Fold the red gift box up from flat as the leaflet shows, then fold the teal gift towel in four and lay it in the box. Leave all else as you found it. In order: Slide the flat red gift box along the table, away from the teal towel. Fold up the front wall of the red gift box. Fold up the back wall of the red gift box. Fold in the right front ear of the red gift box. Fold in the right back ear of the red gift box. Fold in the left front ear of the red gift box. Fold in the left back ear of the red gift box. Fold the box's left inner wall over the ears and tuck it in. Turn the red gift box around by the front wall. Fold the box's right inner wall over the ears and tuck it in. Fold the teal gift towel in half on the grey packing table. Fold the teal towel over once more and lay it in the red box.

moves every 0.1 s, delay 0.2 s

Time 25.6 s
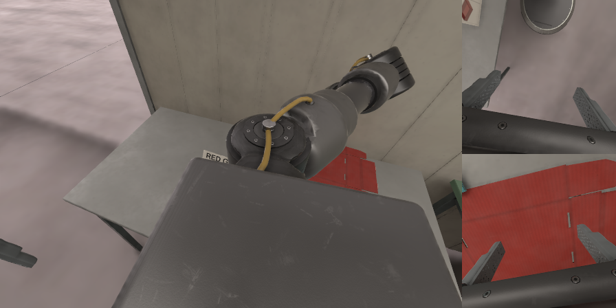C548 R589674400500600500407500537110e585559356 L437566250500600500474500403110e417486190 E425548

hold
hold
hold
R500510500e500512499
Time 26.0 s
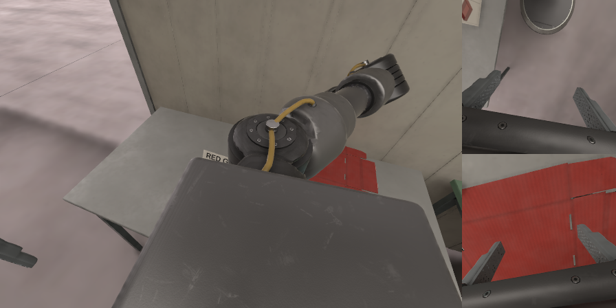C548 R589674400500600500407500537110e585560356 L437566251500600500474500403110e417486191 E425548

R500521500e499525498
R500528499e498534497
R500528500e496534497
R500528500e494534497
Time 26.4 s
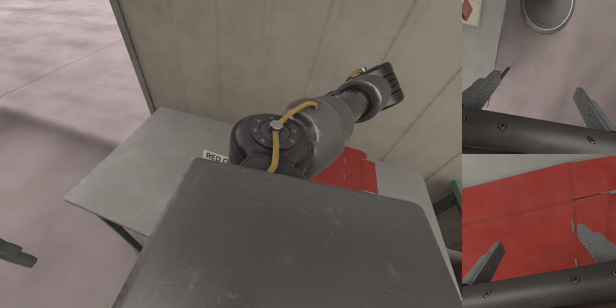C548 R589681400500600500407500537110e584567355 L437566251500600500474500403110e417486191 E425548

R500527500e493535496
R500520500e494527497
R500512499e497517497
R500506499e498510499
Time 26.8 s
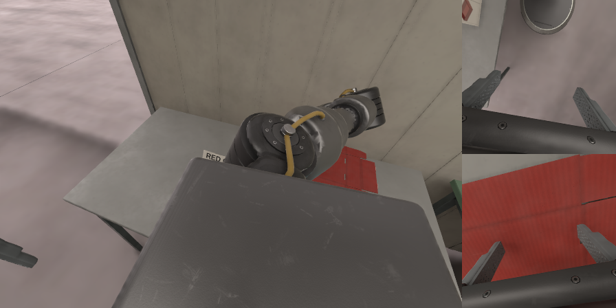C548 R589691400500600500407500537110e582580354 L437566251500600500474500403110e417486191 E425548

R500505499e499509498
R500505500e497508500
R500506500e497508500
hold
